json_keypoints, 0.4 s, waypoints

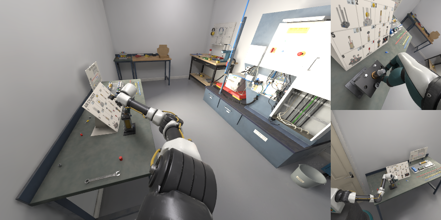R 457 -662 1037, 1 0 -100, 69 -72 1, 2, tips 17 34 124, 16 57 126, 7 45 70, -10 42 62, -21 40 56. Base. Head -74 35. Camera 22 -92 1510, 21 -79 -58, -96 -27 1
{"arm": {"points": [455.9, -661.9, 1156.8, 449.6, -653.8, 1036.7, 464.9, -669.9, 1036.9], "thumb": [16.7, 33.8, 124.3], "index": [15.8, 57.4, 125.8], "middle": [6.8, 44.7, 69.6], "ring": [-10.1, 41.7, 62.2], "little": [-21.3, 40.5, 56.5]}, "base": [0.0, 0.0, 0.000], "head": [-1.300, 0.608]}

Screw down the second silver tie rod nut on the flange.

{"arm": {"points": [455.8, -661.7, 1156.9, 447.2, -651.4, 1036.8, 466.8, -671.9, 1037.0], "thumb": [11.1, 30.1, 124.4], "index": [21.5, 61.0, 125.8], "middle": [6.8, 44.6, 68.7], "ring": [-10.1, 41.7, 62.4], "little": [-20.9, 40.5, 56.4]}, "head": [-1.299, 0.608]}
